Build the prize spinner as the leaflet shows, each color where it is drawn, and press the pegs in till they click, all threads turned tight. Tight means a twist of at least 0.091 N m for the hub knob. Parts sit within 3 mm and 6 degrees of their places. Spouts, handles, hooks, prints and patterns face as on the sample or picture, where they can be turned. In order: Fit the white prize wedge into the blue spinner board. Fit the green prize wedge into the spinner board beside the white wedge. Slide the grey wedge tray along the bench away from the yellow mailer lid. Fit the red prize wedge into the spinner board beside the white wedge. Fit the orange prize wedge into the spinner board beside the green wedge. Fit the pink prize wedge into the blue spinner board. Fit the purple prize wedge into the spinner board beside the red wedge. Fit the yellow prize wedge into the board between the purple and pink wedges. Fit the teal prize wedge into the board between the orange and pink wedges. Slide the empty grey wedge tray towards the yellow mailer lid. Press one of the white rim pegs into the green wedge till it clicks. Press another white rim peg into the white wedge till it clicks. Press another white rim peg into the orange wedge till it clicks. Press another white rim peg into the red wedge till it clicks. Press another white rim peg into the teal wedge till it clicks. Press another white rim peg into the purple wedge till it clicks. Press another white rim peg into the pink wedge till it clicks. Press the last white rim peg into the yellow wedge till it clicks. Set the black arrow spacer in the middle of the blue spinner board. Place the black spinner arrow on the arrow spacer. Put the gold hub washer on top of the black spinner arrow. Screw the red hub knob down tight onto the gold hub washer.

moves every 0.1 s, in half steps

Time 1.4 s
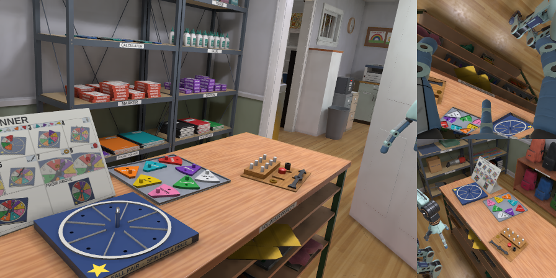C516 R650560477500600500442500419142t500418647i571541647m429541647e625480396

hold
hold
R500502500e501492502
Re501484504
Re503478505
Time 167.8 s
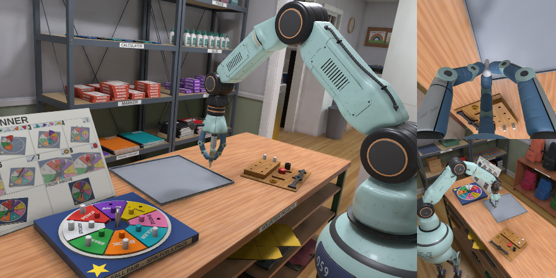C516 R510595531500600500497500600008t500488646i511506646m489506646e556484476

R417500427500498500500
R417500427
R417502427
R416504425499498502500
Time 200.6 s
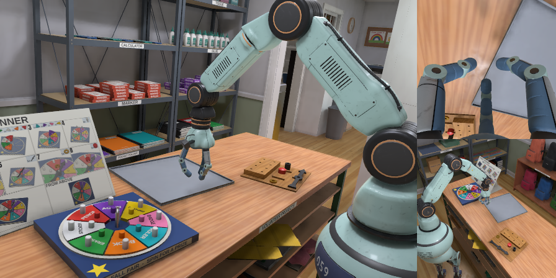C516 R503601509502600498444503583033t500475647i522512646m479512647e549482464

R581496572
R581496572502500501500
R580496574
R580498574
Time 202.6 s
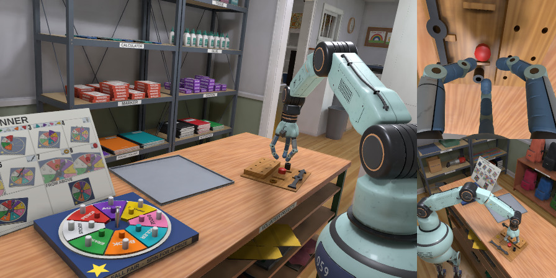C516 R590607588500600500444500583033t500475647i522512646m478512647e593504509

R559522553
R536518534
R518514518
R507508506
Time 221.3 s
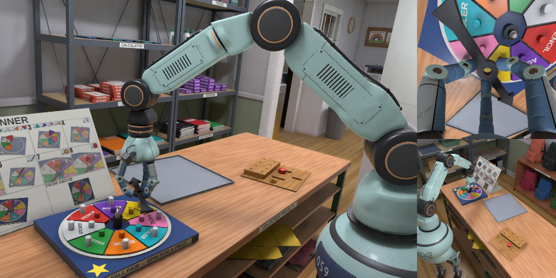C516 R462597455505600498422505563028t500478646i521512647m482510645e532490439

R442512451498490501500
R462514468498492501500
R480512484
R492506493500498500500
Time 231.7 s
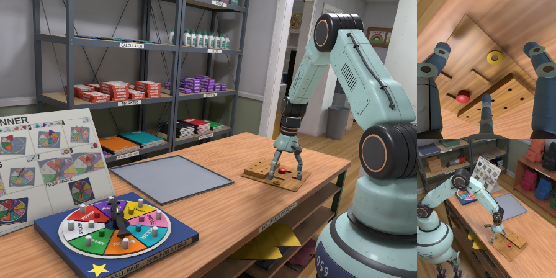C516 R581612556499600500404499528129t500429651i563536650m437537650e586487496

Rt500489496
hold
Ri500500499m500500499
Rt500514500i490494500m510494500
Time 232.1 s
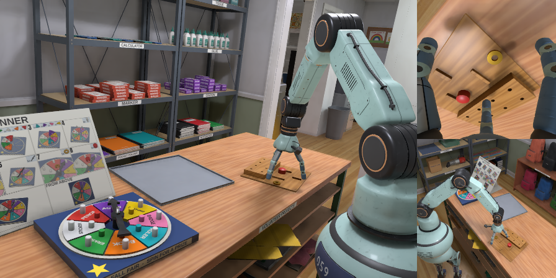C516 R581612556499600500404499528142t500418647i570541647m430541647e586487496

Rt500513500
R500498500i490494500m509495500
Rt500506499i491495499m509495499
Rt500505499i491495499m509495499
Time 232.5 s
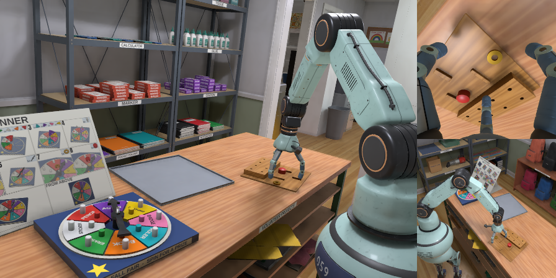C516 R581612556499600500404499528119t500432647i558533647m441534647e586486496

Rt500505500i491494500m509495500
Rt500506500i490494500m510494500
Rt500507500i489494500m511494500
Rt500508500i490494500m510494500
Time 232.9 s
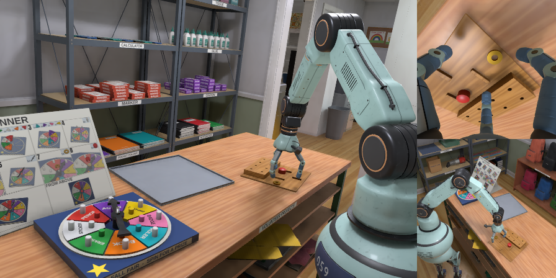C516 R581612556499600500404499528095t500439647i546527647m453527647e586486496

Rt500508500i490494497m510494498
Rt500508500i490494493m510494493
Rt500508500i490494490m510494490
Rt500508500i489494489m511494488
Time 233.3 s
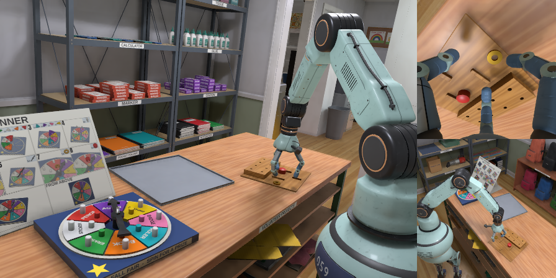C516 R581612556499600500404499528069t500449647i533519640m466519641e586486496

Rt500512494i490494492m510494492
Rt500512491i497498495m504498495
Rt500511488i498499498m503498498
Rt500512491i498499500m503498500
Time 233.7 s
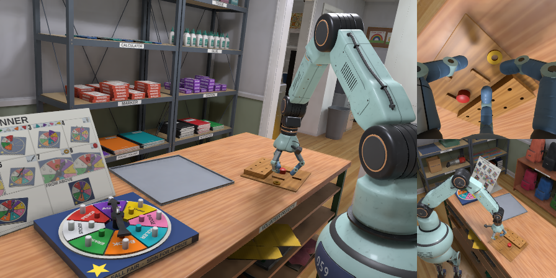C516 R581612556499600500404499528047t500464638i526515632m474515632e586486496

Rt500510494
Rt500503502i497499499m503499499
Rt500499502i494496497m506497497
Rt500498499i499500500m500500499
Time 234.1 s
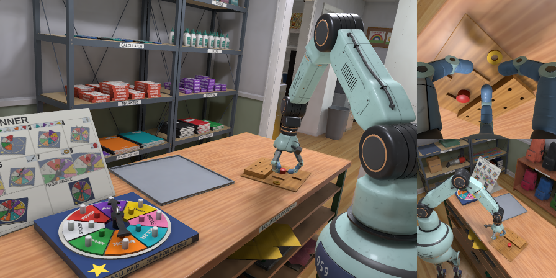C516 R581612556499600500404499528038t500470636i522513632m478513632e586486496

Rt500501497m499500501
Rt500504498
Rt500503499
R500500500500498500500i501500500
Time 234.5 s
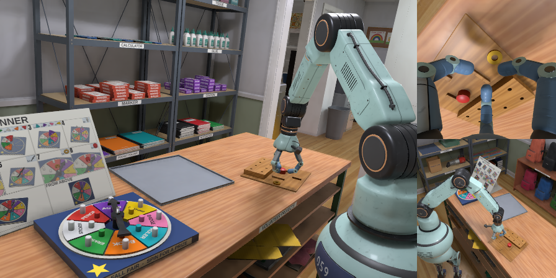C516 R581612556499600500404499528036t500473633i522513632m478513633e586486496

R500498500
hold
R500498500
R498498499500498500500
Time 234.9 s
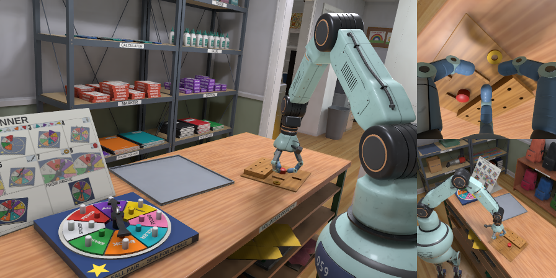C516 R581611556499600500404499527036t500473633i523513632m478513633e587486496

hold
R499500498500496500500
R499500498
R499500498500496500500
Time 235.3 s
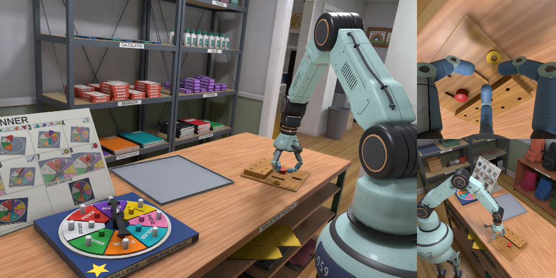C516 R581611555499600500403499525036t500473633i523513632m478513633e586486496

hold
R498500499500498500500
R498500499500496500500
R499500498
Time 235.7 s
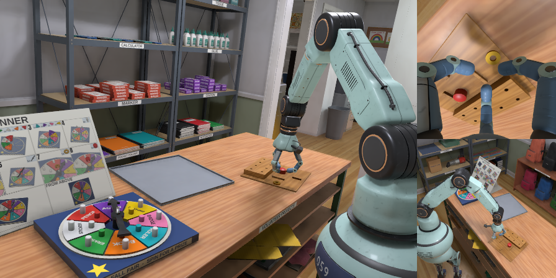C516 R581611555499600500403499522036t500473633i523513632m478513633e586486495

R499500498500498500500
R498500499500496500500
R498500499
R498502499500498500500
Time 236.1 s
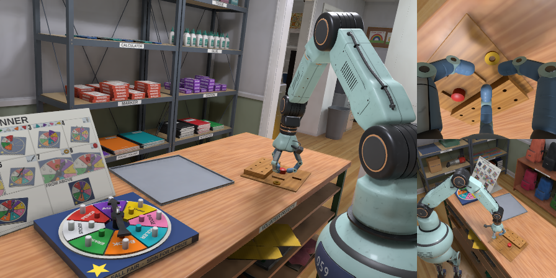C516 R580611555500600500402500520036t500473633i523513632m478513633e586486495

R499500498500498500500
R499500498500496500500
R498500499500496500500
R498500499
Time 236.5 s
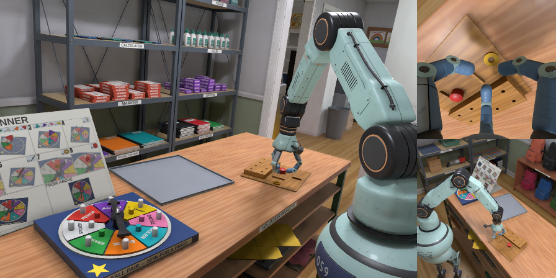C516 R580611554500600500402500518036t500473633i523513632m478513633e586486495

R498500499500498500500
R499500498500496500500
R499502498500496500500
hold
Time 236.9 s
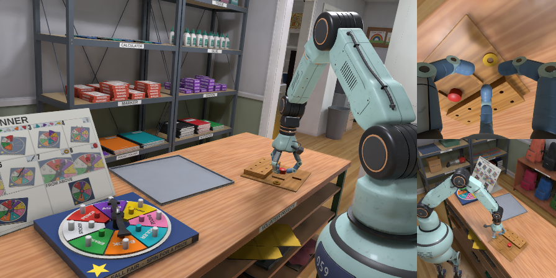C516 R579611554500600500401500516036t500473633i523513632m478513633e585486495

R498500499500496500500
R498500499
R498500499500498500500
R498500499500498500500
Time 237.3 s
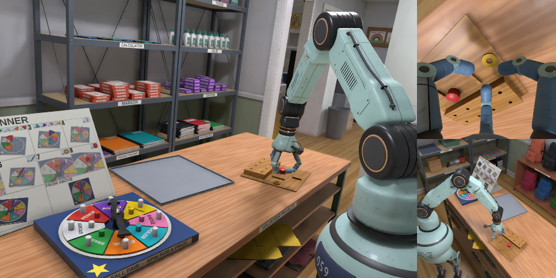C516 R579612554500600500401500514036t500473633i523513632m478513633e585486495

R498500499500496500500
R499502498
R499504498500498500500
R498512499500498500500
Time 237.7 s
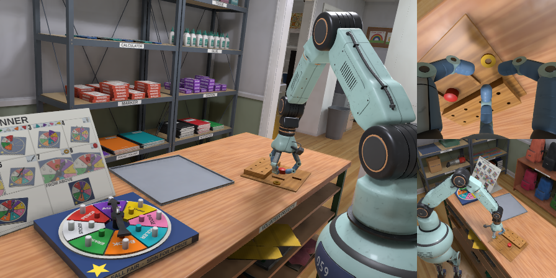C516 R579612553500600500401500512036t500473633i523513632m478513633e585486495

R500522500500498500500
R500526500
R500524500
R500516500
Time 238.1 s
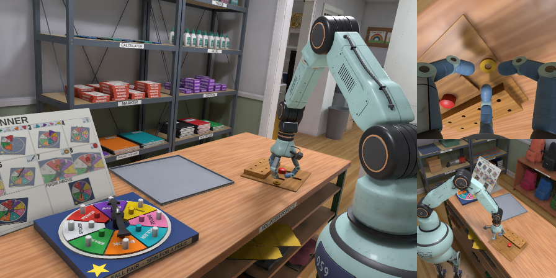C516 R579617553500600500401500511036t500473633i523513632m478513633e584489497

hold
hold
hold
R498504499
R496508501
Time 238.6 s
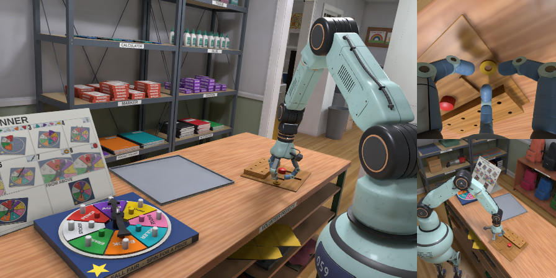C516 R579618553500600500401500511036t500473633i523513632m478513633e584489498

R495512503
R495516503
R496520501
R498520499
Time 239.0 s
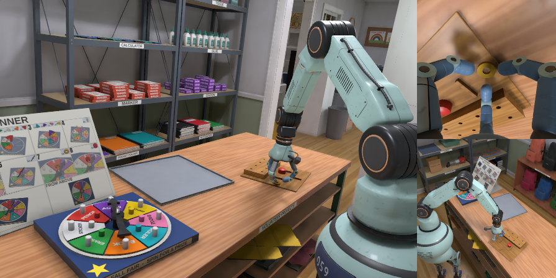C516 R578621554500600500401500511036t500473633i523513632m478513633e583492499

R500516500
R500510500
hold
hold
Rt500505500i496498500m504498500
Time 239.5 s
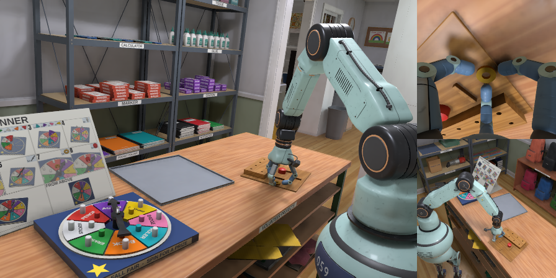C516 R577624554500600500401500511036t500473633i523513632m478513633e583493500

hold
Ri496498500m504498500
Rt500503500i496498500m504498500
Rt500503500i496498500m504498500
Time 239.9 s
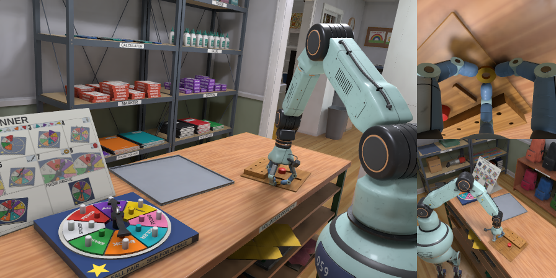C516 R578624554500600500401500511027t500478632i519511632m482511633e583493500

Rt500503500i496498500m504498500
Rt500501500i496497500m501500500
Rt500500499i498499498m502499498
Rt500502498i496497497m505497497
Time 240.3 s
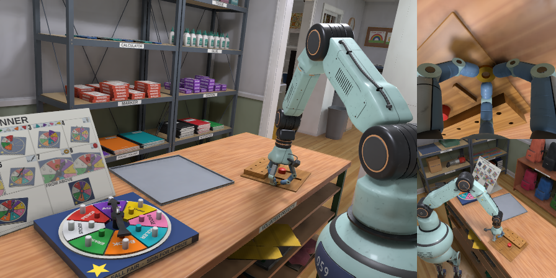C516 R577623554500600500401500511023t500479633i516510633m483510633e583493500

Ri497498497
Rt500504498i496497498
Ri496498498
hold
Rm504497498
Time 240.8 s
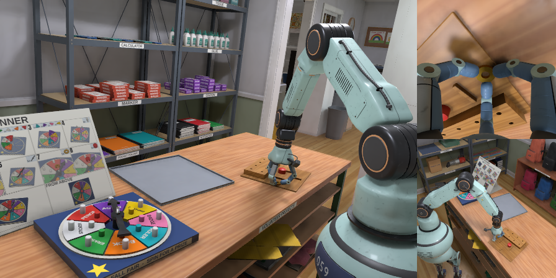C516 R578623554500600500401500511022t500480632i516509632m484509632e583493500

hold
R500500500
R500496500
R498490499
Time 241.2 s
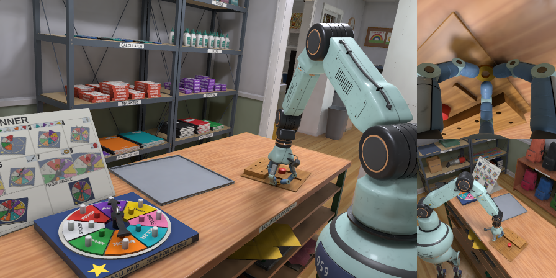C516 R577623554500600500401500511022t500480632i516510632m484509632e583493500

R497484497
R485480487
R468476474500504500500
R450474458500506500500
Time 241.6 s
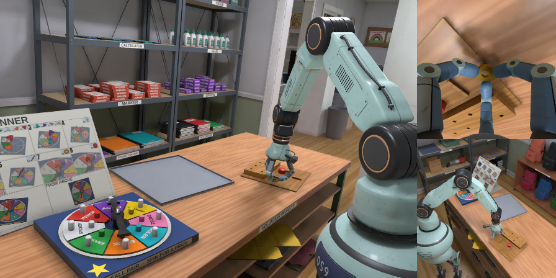C516 R573618550500600500401500513022t500480632i516510632m484509632e581489497

R434472442500508500500
R423472435500510500500
R420472432500510500500
R420474432500510500500i496496498
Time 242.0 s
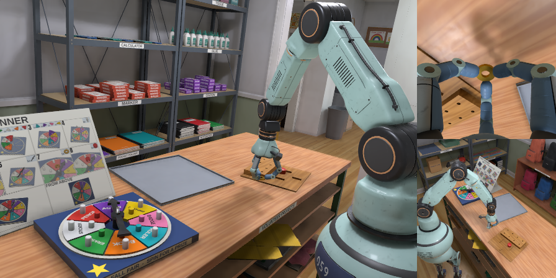C516 R556612536500600501402500519022t500480632i516510632m484509632e573482486

R421476430498510501500
R421476430498510501500
R418478432499510502500
R418480432500508500500
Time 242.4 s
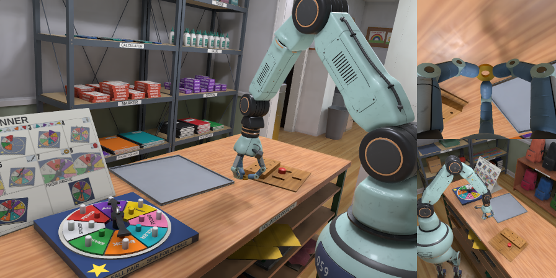C516 R539608521500600501404499527021t500480632i516509633m484509632e565477475

R420480432498508499500
R419482430498510501500
R420484432499510502500
R419486430499510502500
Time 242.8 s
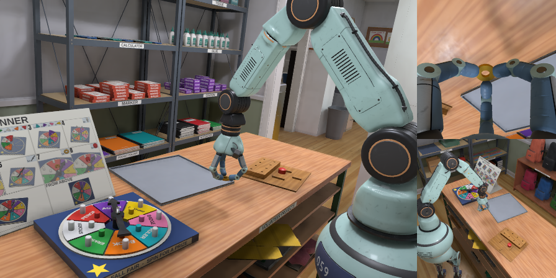C516 R521604506500600501406500534021t500480632i516509633m484509632e559475464

R419486430498510501500
R421488430498510501500
R420490432500510500500
R418490432500508500500
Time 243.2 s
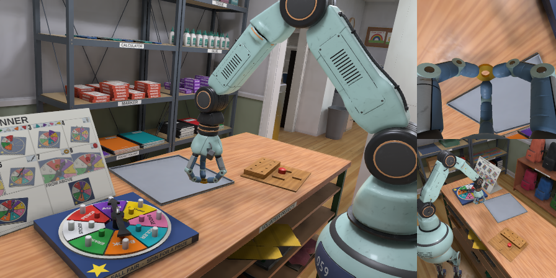C516 R504601491500600501409500541021t500480632i516509633m484509632e552475456

R417492429499508502500
R419494428498510501500
R421494430498510501500
R419494430499510502500
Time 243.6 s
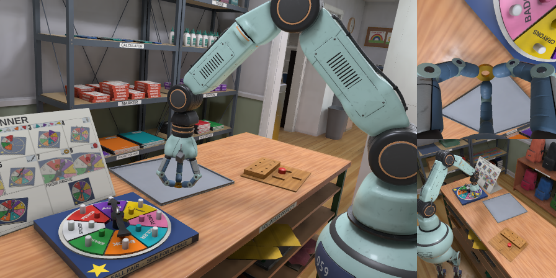C516 R486600475500600501412500547021t500480632i516509633m484509632e545479448

R418496432500510500500
R419496430500510500500
R421496430499508502500t500503499i496496496m503497498
R420498432499508502500
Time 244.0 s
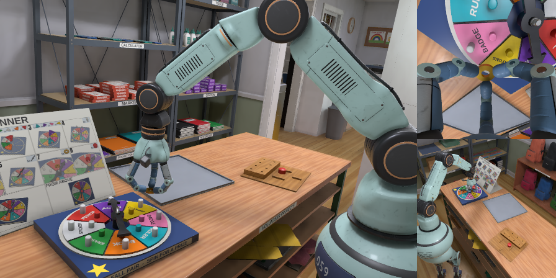C516 R468599460500600501415500553021t500480633i516509633m484508632e537485441

R419500430499510502500
R429504439499508502500
R445512452498506501500
R464520468498504501500
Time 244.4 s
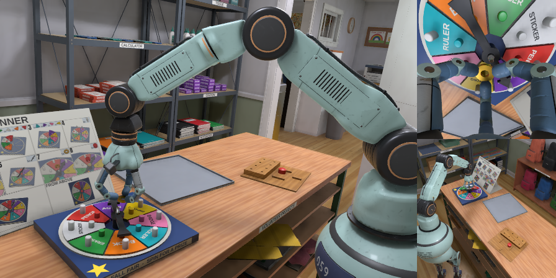C516 R454600448500600500419500558022t500479633i516508632m484508632e529494436

R482520484
R495514496
hold
hold
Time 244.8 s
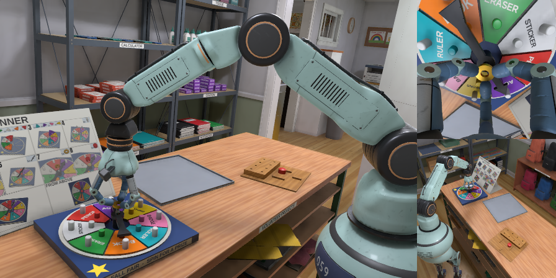C516 R453603447500600500419500558022t500479633i516508632m484508633e527497435

Rt500504497i497498498
hold
hold
R498502499499500496500
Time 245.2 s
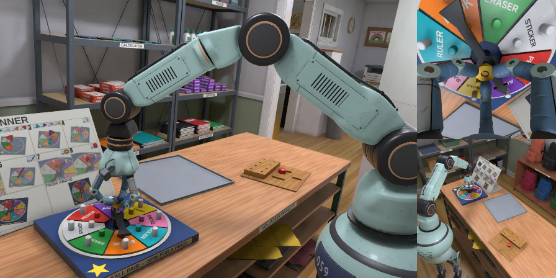C516 R453603447500600500419500558022t500480632i516508632m484508633e527497435

R498506501498500493500
R498512501498500493500
R498514501498500493500
R498518499
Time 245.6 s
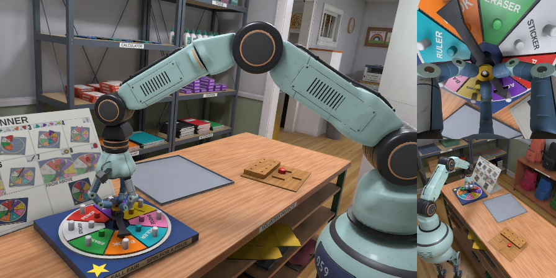C516 R452605447505600499419505558022t500480632i516508632m484508633e525501436

R500520500
R500516500
R500512500
hold
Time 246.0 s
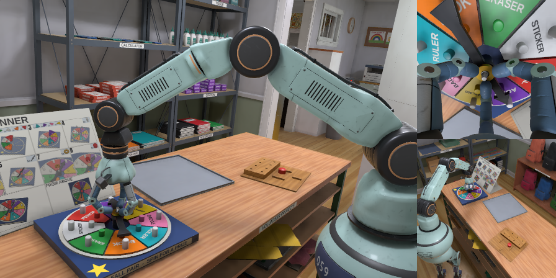C516 R452609447505600498419505558022t500480632i516508632m484508633e523503436

R500502500
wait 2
Rt500502499i498499500m502498499
Rt500501500i499500500m501500500
Rt500498500i502501500m498501500
Rt500495500i504502500m496502500
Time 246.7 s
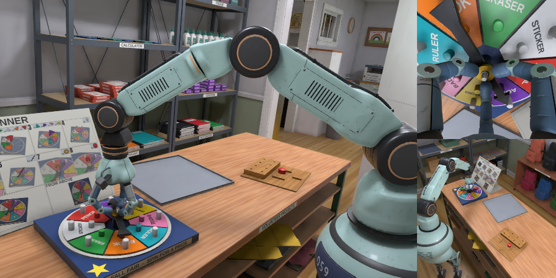C516 R452609447505600499419505558022t500479633i516508632m484508633e523503436

Rt500493500i507504500m493504500
Rt500495500m494504500
Rt500498500i504503500
hold
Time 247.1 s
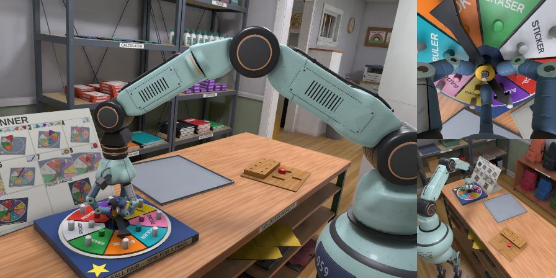C516 R452609447505600498419505558036t500473633i523512632m477513633e523503436

hold
hold
R500494500
R500486500
R500474500
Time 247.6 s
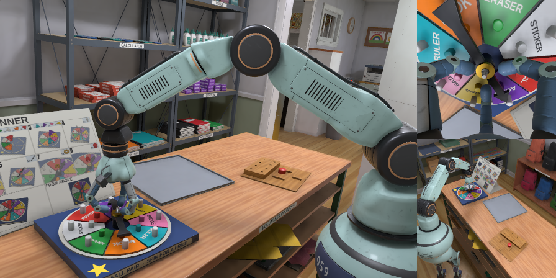C516 R452607447505600498419505558037t500473633i523513632m477513633e524502436

R500460500
R500458500
R500468500
R500482500
